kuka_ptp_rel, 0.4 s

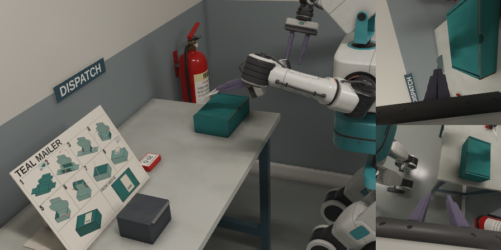R joints 136 79 -111 118 -57 85 -50, 370 -262 992, 13 42 -90, 99 1 14, 44. L joints 116 27 -113 126 -145 83 20, 557 79 987, 92 -1 -39, -39 1 -92, 0. Torso joints 256. Base. Camera -100 1562 1698, 43 -78 -47, -89 -44 -9

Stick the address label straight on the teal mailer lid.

R: PTP_REL {A1 -0.08, A2 0.05, A3 -0.07, A4 0.14, A5 -0.12, A6 -0.14, A7 0.02}
L: PTP_REL {A1 -3.93, A2 -15.35, A3 3.19, A4 -10.71, A5 2.80, A6 3.56, A7 2.30}
L: GRIP(0.0)
SET_torso({t1 1.2})
